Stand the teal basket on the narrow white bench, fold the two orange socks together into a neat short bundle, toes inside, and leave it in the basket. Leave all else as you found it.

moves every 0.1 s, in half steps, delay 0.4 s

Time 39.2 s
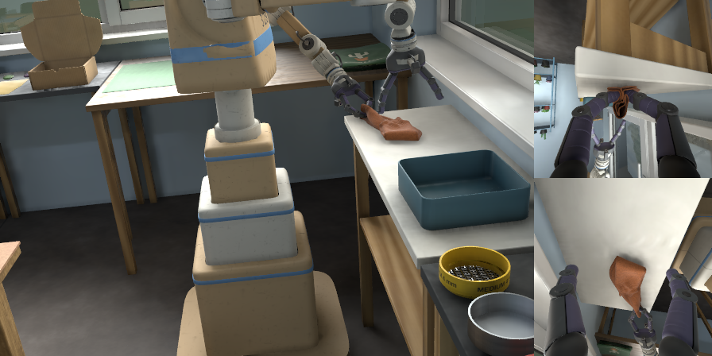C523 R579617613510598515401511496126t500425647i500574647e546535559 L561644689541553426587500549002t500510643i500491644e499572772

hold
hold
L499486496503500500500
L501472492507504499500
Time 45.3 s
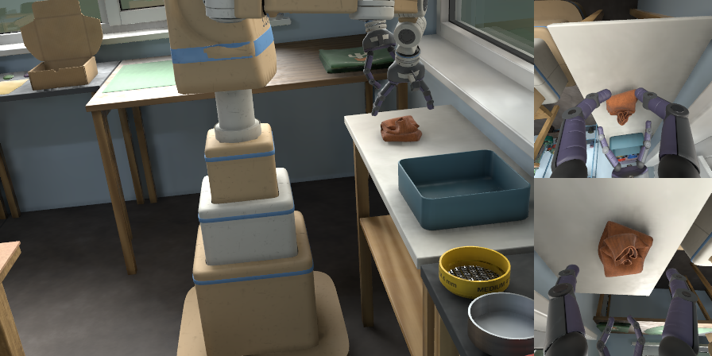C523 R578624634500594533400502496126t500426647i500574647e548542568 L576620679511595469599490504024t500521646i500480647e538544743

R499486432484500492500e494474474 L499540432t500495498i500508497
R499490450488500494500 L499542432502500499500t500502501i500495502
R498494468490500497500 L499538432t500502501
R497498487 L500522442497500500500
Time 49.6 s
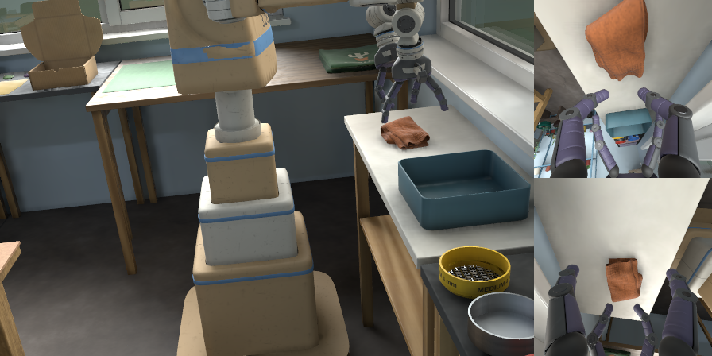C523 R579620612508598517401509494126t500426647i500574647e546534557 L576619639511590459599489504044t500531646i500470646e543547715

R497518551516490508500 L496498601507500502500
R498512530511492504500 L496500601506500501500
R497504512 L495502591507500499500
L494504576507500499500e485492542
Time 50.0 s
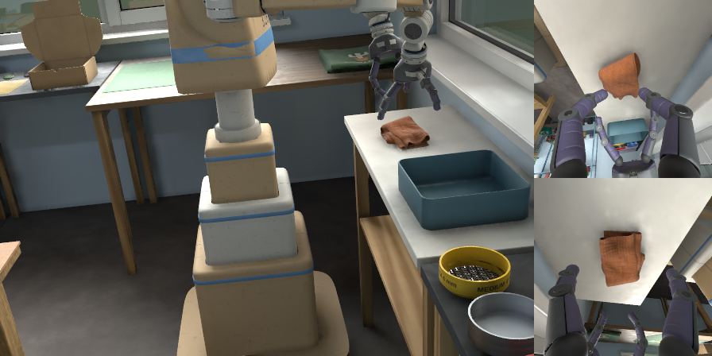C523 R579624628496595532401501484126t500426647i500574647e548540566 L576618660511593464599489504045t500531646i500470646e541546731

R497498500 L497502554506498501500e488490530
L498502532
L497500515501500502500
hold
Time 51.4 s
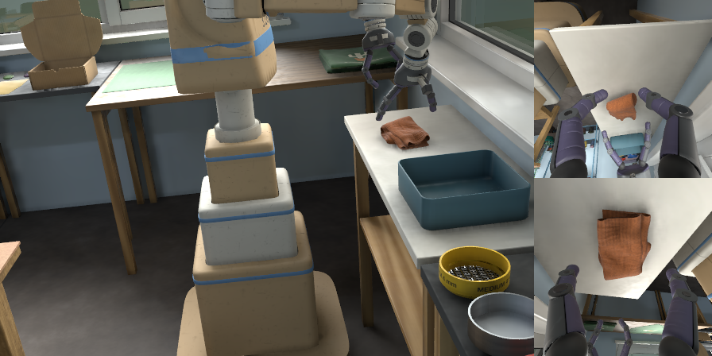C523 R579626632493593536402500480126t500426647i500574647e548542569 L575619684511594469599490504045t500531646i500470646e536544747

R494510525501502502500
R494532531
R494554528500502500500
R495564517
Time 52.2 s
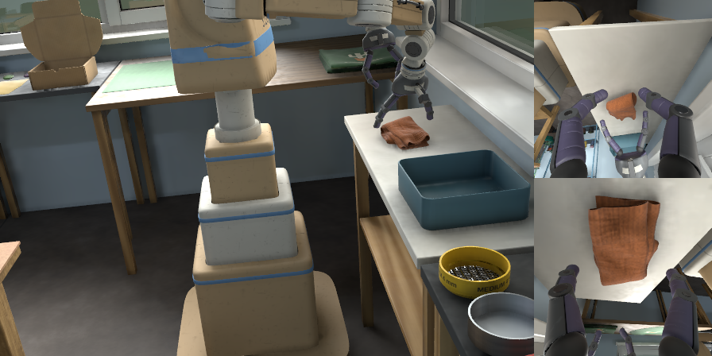C523 R578637639492593537402499482126t500426646i500574647e547549577 L575619684511594469599490504045t500531646i500470646e536544747

R496502498
R497498500500502500500
Rt500505500i500494500
Rt500512500i500488500
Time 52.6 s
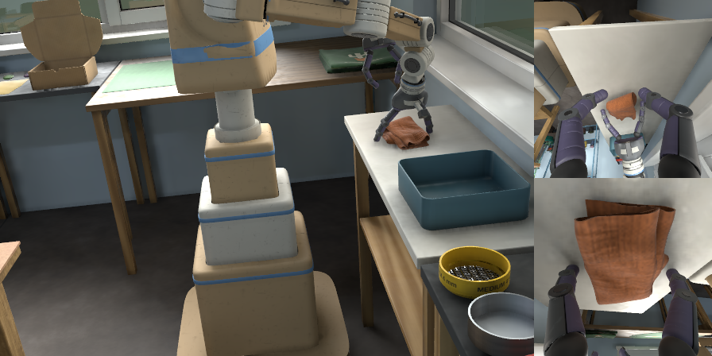C523 R578644639493593537402500482126t500426646i500574647e546553579 L575619684511594469599490504045t500531646i500470646e536544747

Ri500489500
Rt500511500i500488500
R495500497t500509500i500488500
Rt500508500i500487500
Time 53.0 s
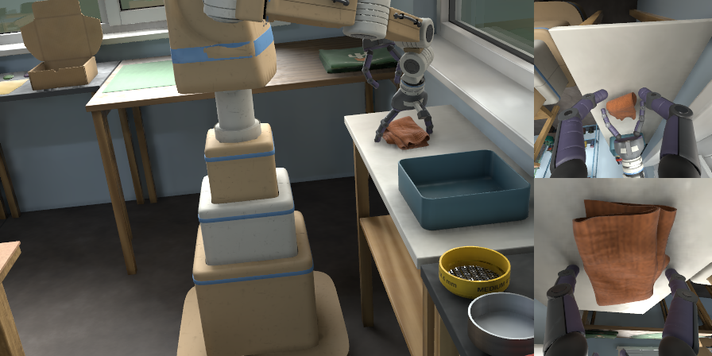C523 R578644639493593537402500482118t500432646i500567647e546554579 L575619684511594469599490504045t500531646i500470646e536544747

Rt500508500i500487500
Rt500508500i500486500
Rt500508501i500486501
Rt500508501i500486501
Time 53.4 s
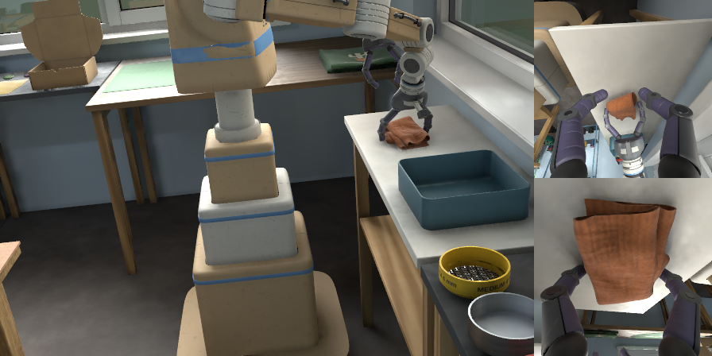C523 R578643639493593537402500482098t500441646i500555646e546553579 L575619684511594469599490504045t500531646i500470646e536544747

Rt500509500i500487500
Rt500509500i500488500
Rt500509500i500488500
Rt500509500i500488500
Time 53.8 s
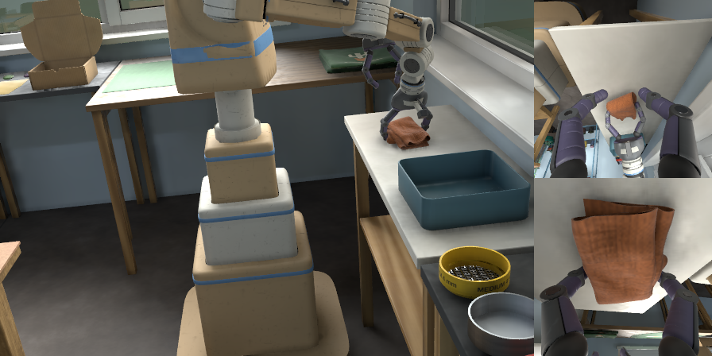C523 R578643639493593537402499482079t500448646i500544646e546553579 L575619684511594469599490504045t500531646i500470646e536544747

Rt500509500i500488500
R498502497t500511500i500488500
Rt500512500i500488500
Rt500512500i500489500
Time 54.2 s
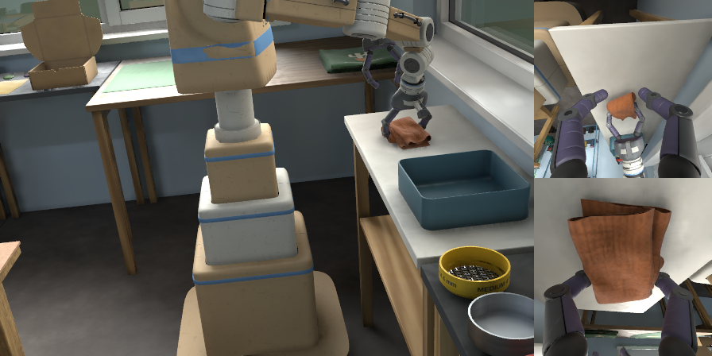C523 R578643639493593537402499482063t500457646i500536646e546553579 L575619684511594469599490504045t500531646i500470646e536544747

Rt500512500i500495500
Rt500511500i500495500
Rt500509497i500485496
Rt500518493i500471488
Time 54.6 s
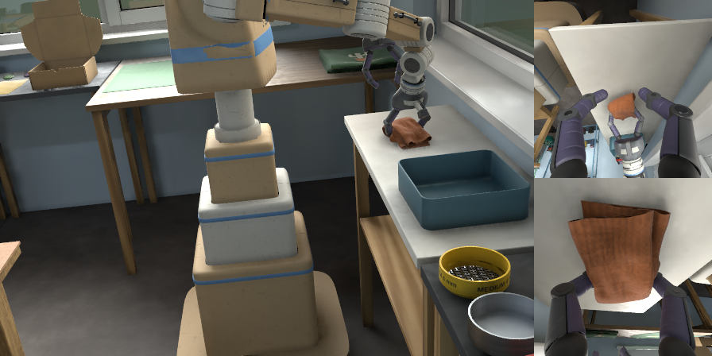C523 R578643639493593537402500482038t500469646i500525647e546553579 L575619684511594469599490504045t500531646i500470646e536544747

Rt500524490i500465483
Rt500517494i500477489
Rt500510497i500488496
Rt500506499i500493499
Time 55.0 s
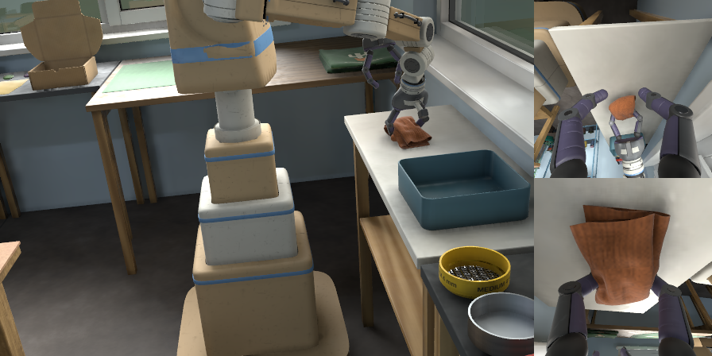C523 R578644639493593537402500482009t500482643i500508642e546553579 L575619684511594469599490504045t500531646i500470646e536544747

Rt500504500i500496500
Rt500502500i500498500
R496498498t500502500i500498500
R496490498t500501500i500499500
R498476497t500500501i500500501
R498452491i500501501
R498430481t500501500
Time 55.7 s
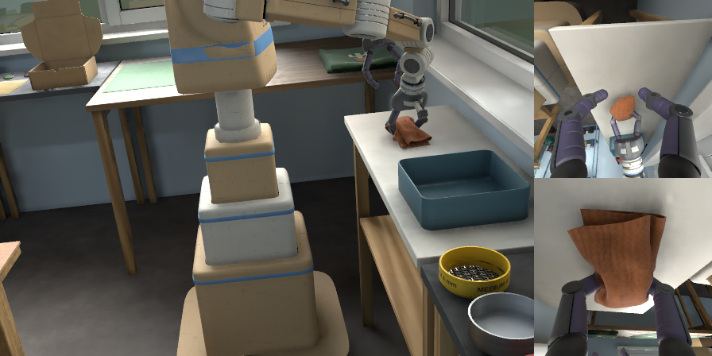C523 R578643639493593537402500482011t500482645i500510644e546553579 L575619684511594469599490504045t500531646i500470646e536544747

R499418460
R502418438
R503430416497502500500t500501500i500500501
R505442404494504499500
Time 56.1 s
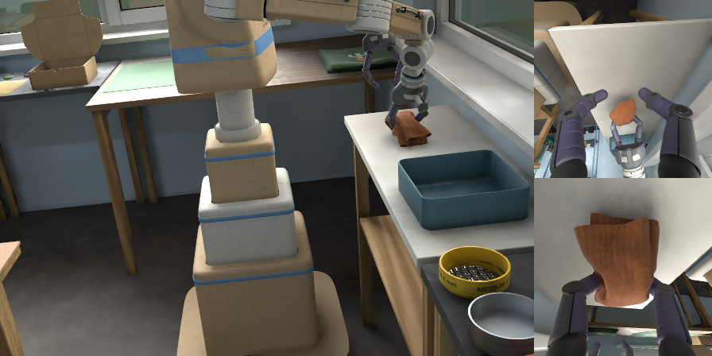C523 R578635637493593537402500483015t500480646i500512646e547548574 L575619684511594469599490504045t500531646i500470646e536544747

R505456397493504501500
R503468398491504502500
R504476392490504500500i500498499
R505480394492504499500e481474451
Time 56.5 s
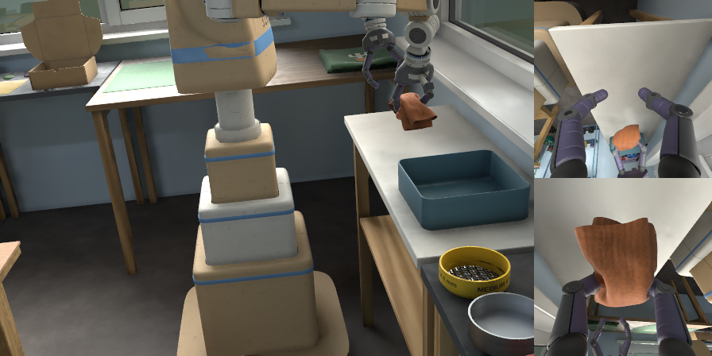C523 R580621621495594535401501484016t500480646i500513647e546539559 L575619684511594469599490504045t500531646i500470646e536544747

R505484391492504499500e481474454
R505488394490506500500
R505492391490506500500
R505492394492504499500
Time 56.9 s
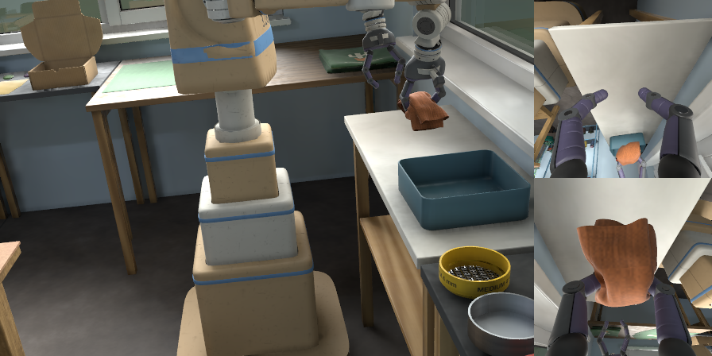C523 R581616599496595530401500487016t500480646i500513647e542534546 L575619684511594469599490504045t500531646i500470646e536544747

R504496392492504499500
R505500394492506499500
R506504395489506499500
R505506397489504499500
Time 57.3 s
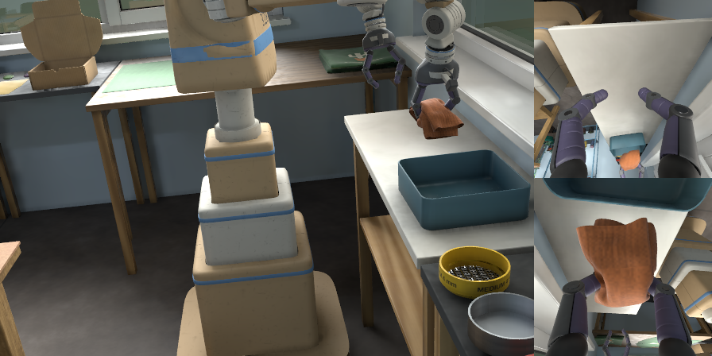C523 R583614573498597524400500491016t500480646i500513646e537530537 L575619684511595469599490504045t500531646i500470646e536544747

R504510405492504499500
R503514421
R502514445496502498500
R501510466
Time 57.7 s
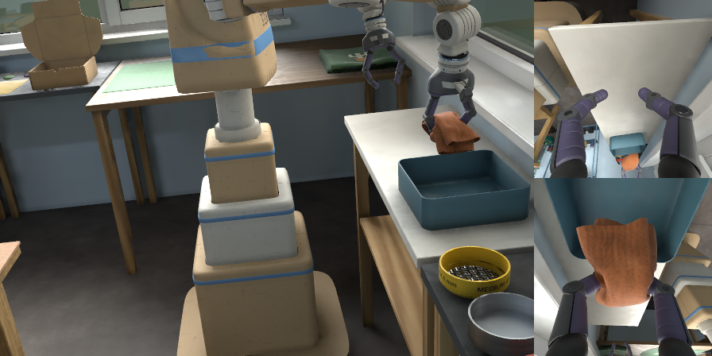C523 R584615553499598518400500495016t500480646i500513646e534530532 L575619684511595469599490504045t500531646i500470646e536544747

R498504484
hold
hold
hold
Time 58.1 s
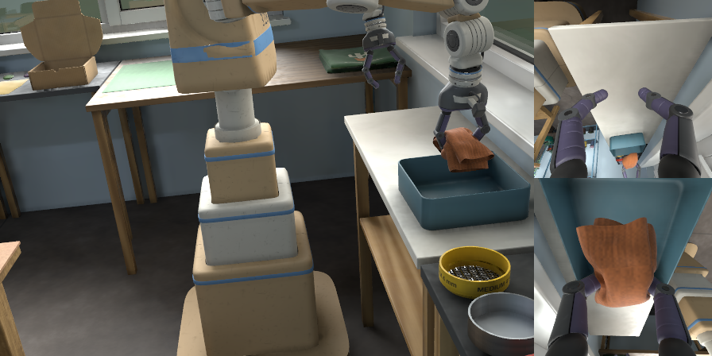C523 R585619539499599516400500496016t500480646i500513646e534532532 L575619684511595469599490504045t500531646i500470646e536544747

hold
hold
R496496508
hold
hold
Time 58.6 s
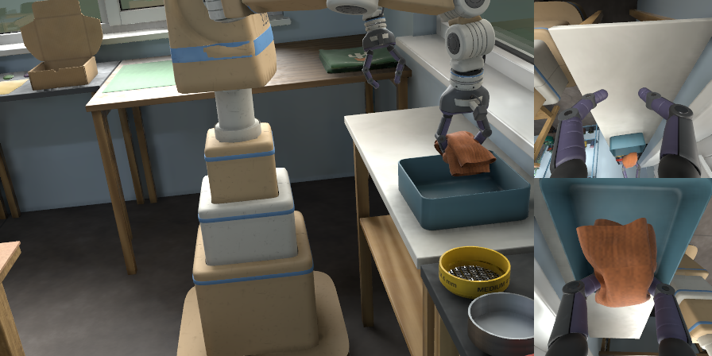C523 R586619539500599516400500496016t500480646i500513646e534532532 L575619684511595469599490504045t500531646i500470646e536544747

hold
hold
hold
hold
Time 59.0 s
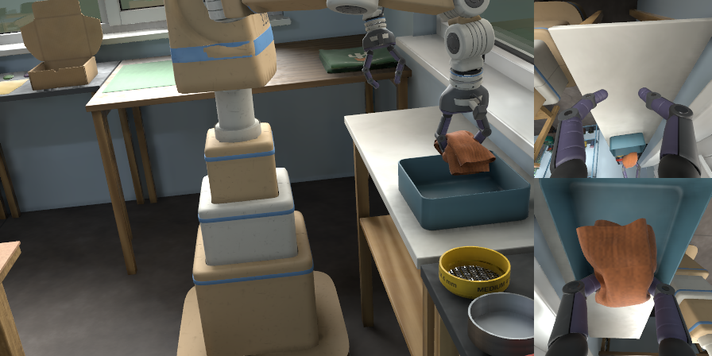C523 R586619539500599516400500496016t500480646i500513646e534532532 L575619684511595469599490504045t500531646i500470646e536544747

hold
R497508502
R497520502
R497538502
R495552504
R497558502
R496558501
R496554501
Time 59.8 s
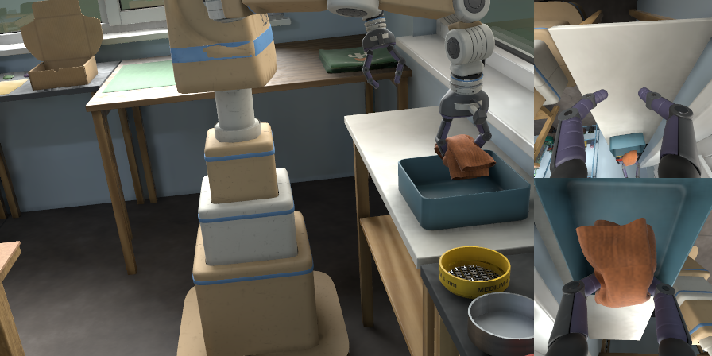C523 R586624539499599516400500496016t500480646i500513646e534535533 L575619684511595469599490504045t500531646i500470646e536544747

R496544501
R497532502
R497516502
R497506502
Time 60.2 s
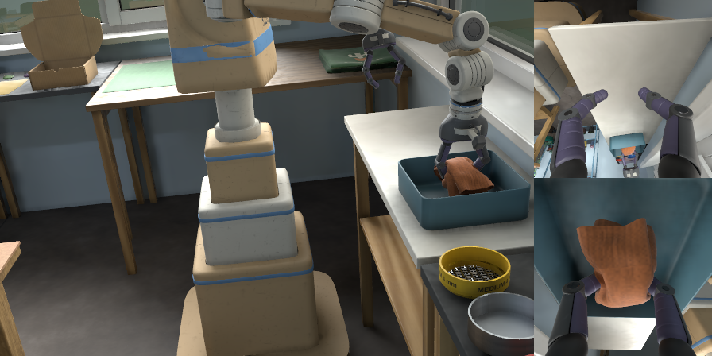C523 R586637539499599516400500496016t500480646i500513646e536542536 L575619684511595469599490504045t500531646i500470646e536544747

hold
hold
hold
Rt500499501i500503502
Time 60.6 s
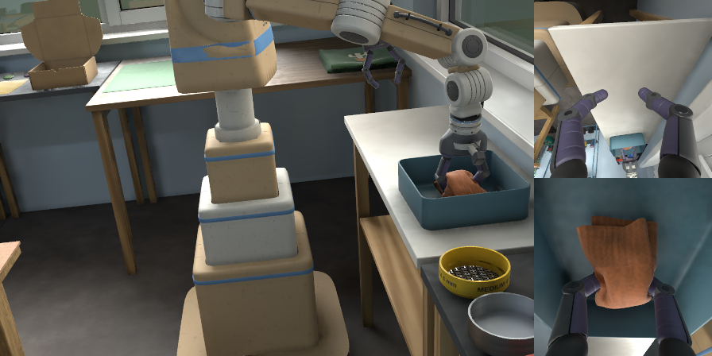C523 R586642539500599516400500496015t500480646i500513646e537546538 L575619684511595469599490504045t500531646i500470646e536544747

Rt500481505i500522506
Rt500461504i500548504
Rt500451498i500557500
Rt500467495i500556493
Rt500482495i500543487
Rt500492497i500527488
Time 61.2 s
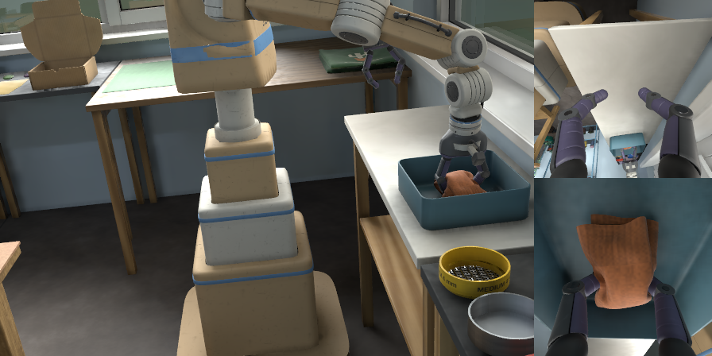C523 R586641540500599516400501496047t500461651i500525650e537546538 L575619684511595469599490504045t500531646i500470646e536544747

R496496501t500496499i500511495
Ri500493504
Rt500501501i500486507
R494492502
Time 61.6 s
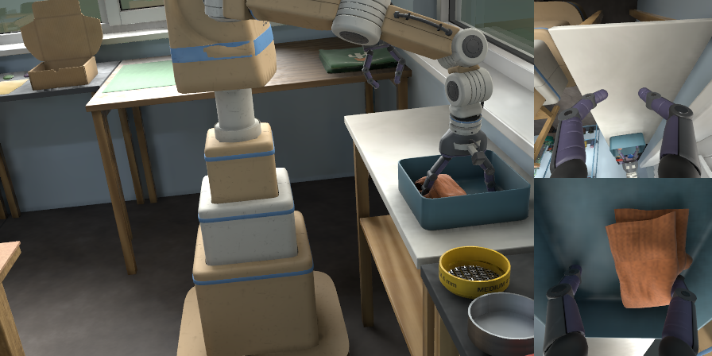C523 R586642540499599516400500496126t500427646i500581643e537546538 L576619684511595469599490504045t500531646i500470646e536544747

R491486502
R488474502t500501500i500497501
R486456501
R481436502
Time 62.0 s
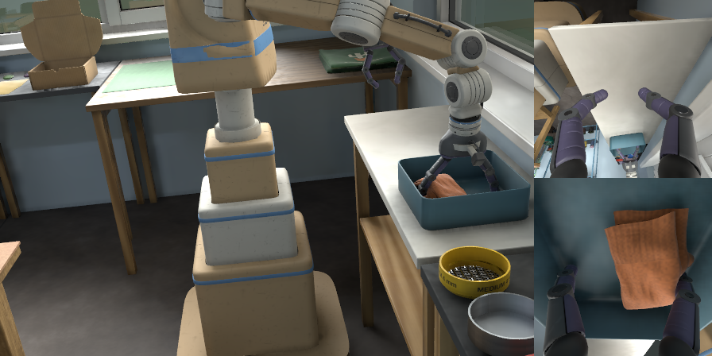C523 R586642539500599516400500496126t500424646i500579645e537546537 L575619684511595469599490504045t500531646i500470646e536544747

R478418502
R476404501
R473400501
R470404501e475442479
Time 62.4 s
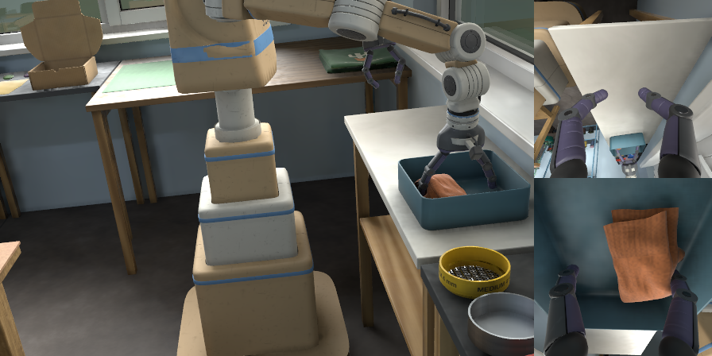C523 R584636539500599515400501496126t500426646i500574646e533540532 L575619684511595469599490504045t500531646i500470646e536544747

R466416502e475442484
R466434502
R470454501
R481474502
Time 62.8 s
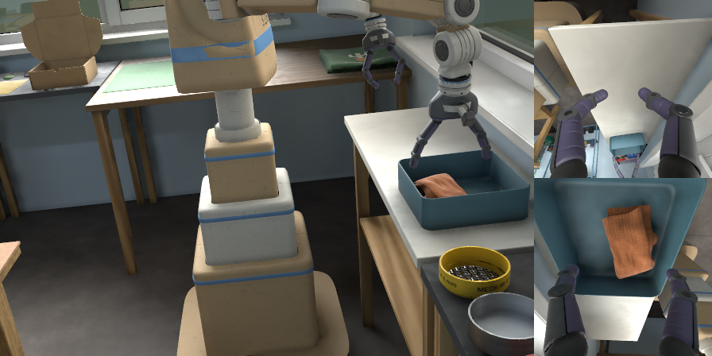C523 R579617539501599515400501496126t500426646i500574646e526529524 L575619684511595469599490504045t500531646i500470646e536544747

R491488502
hold
hold
hold
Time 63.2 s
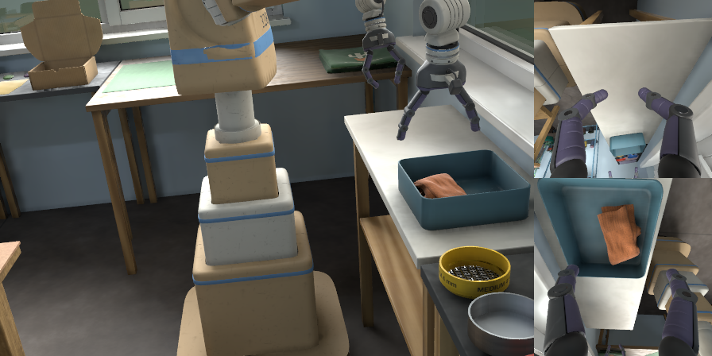C523 R573605539500599515400501496126t500426646i500574646e521523520 L575619684511595469599490504045t500531646i500470646e536544747

hold
hold
hold
hold
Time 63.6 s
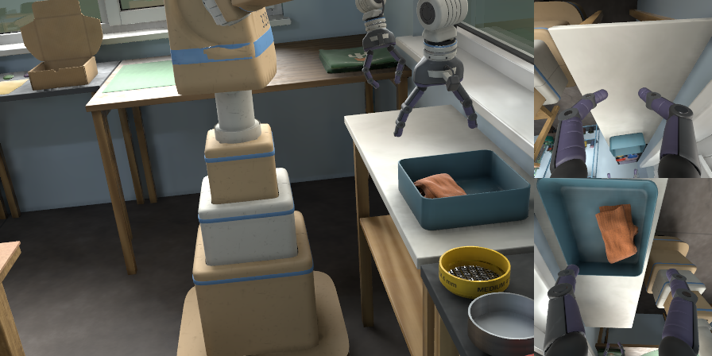C523 R573604539500599516400500496126t500426646i500574646e521522520 L575619684511595469599490504045t500531646i500470646e536544747

hold
hold
hold
hold
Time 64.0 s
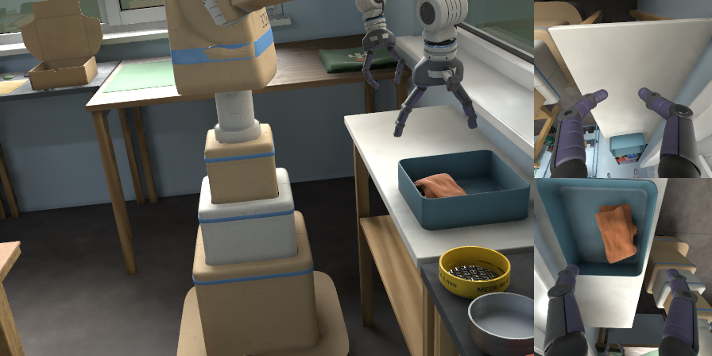C523 R573604539500599516400500496126t500426646i500574646e521522520 L575619684511595469599490504045t500531646i500470646e536544747

hold
hold
hold
hold
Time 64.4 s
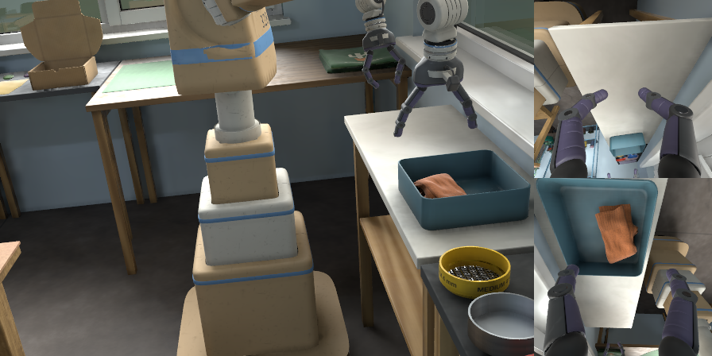C523 R573604539500599516400500496126t500426646i500574646e521522520 L575619684511595469599490504045t500531646i500470646e536544747

done
